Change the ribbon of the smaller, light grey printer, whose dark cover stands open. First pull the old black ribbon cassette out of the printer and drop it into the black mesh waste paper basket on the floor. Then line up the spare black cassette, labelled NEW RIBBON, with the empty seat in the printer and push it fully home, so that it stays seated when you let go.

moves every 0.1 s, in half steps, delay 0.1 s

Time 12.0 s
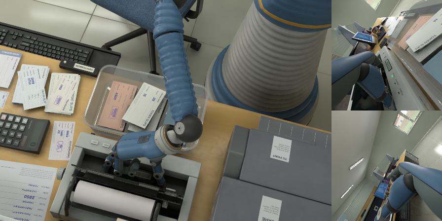C562 R481812651482492402402497518154t526483696i537667699m507668700r478668694e585744746 L481882395490593466597501474111t526518696i526333697m510430620r482436607e509784502

Lm500501495
Lm500500495r500500495
Lm500500496r500499496
hold
Lm500500497r500499498
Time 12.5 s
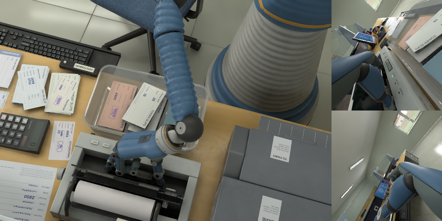C562 R481812651482492402402497518154t526483696i537667699m507668700r478668694e585744745 L482881395489593466597502474105t526516697i525340699m510430613r482435600e509784502

hold
L501500503
hold
L501498503
L501496503
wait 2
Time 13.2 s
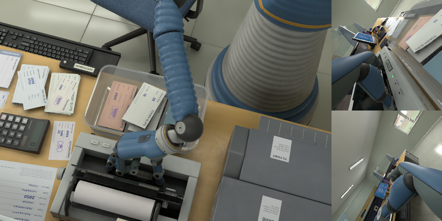C562 R481812651482492402402497518154t526483696i537667699m507668700r478668694e585744745 L481881395489593466597502474103t526515697i526342700m510430610r482434598e509784502

hold
L503496499
L505492499501498503500
L508488498502498508500
L508484498503498511500t500492502i500507501
L510484499504500514500i500508501m500499499r500499499
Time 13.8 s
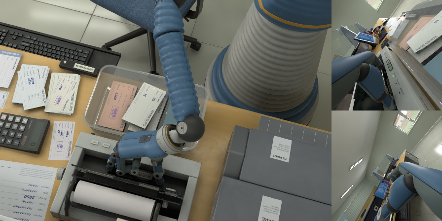C562 R480812651482492402402497518154t526483696i537667699m507668700r478668694e585744746 L482880395487593466597504475102t526514697i526342700m510430610r482434598e509783502

L510482499504500514500t500492502i500509502m500499498r500499497
L510484499503500511500t500491502i500510502m501499497
L505484499504500509500i500511502m501500496r500499496
L500486500t500490502i500512502m500500496
L494486503t500489503i500513503m500499496r500499497
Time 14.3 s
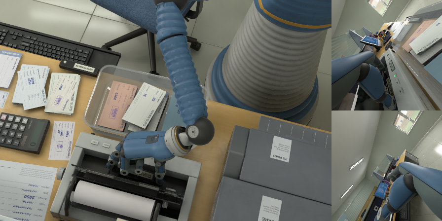C562 R481812651482492402402497518154t526483696i537667699m507668700r478668694e585744746 L482877395479592468596514475101t526513698i526342699m511429606r482433594e509782498

L483490506m500499497r500499497
L475492511e497502517
L471496511
L473498510498500499500
L474500508497500498500
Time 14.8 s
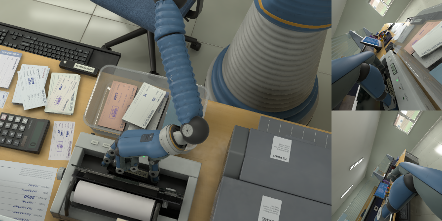C562 R480812651482492402402497518154t526483696i537667699m507668700r478668694e585744746 L478876396479593469596514475101t526513698i526343700m511428603r482432591e509781499

L474504508498500496500i501511502m500500499r500499499
L480504507
L485502505499500497500
L494498503
L498496503
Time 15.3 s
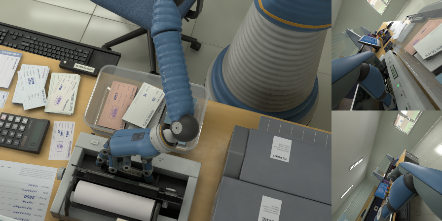C562 R480812651482492402402497518154t526483696i537667699m507668700r478668694e585744746 L473878397482593468596511475101t526513698i526343700m511428602r482431590e508781501

hold
hold
hold
Lt500494502i500505501
Lt500499500i501500500
Lt500501500i500498500
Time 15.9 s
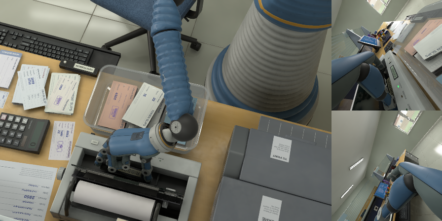C562 R481812651482492402402497518154t526483696i537667699m507668700r478668694e585744746 L472878397481593468596511475102t526514697i526343700m511428602r482431590e508780502

Lt500502500i500497500
Lt500503500i500497500
Lt500503499i500494498m500501504r500502504
Li500494498m500501509r500502508
Lm500500509r500502508
